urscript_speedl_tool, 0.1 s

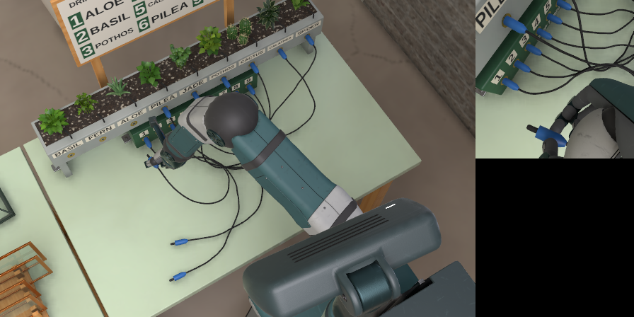R -231 1554 694, -74 67 -6, 59 69 41, 2, tips 18 33 107, 19 55 109, 6 45 63. Base. Camera 1684, -1 91 42, 100 1 0

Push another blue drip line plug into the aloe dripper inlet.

speedl(in_tool([0.192, 0.032, 0.090, -0.04, 0.13, 0.20]), a=5)
rq_move(255)
set_thumb([0.000, 0.000, 0.000])
set_index([0.000, 0.000, 0.000])
set_middle([0.000, 0.000, 0.000])
set_base([0.000, 0.000, 0.00])
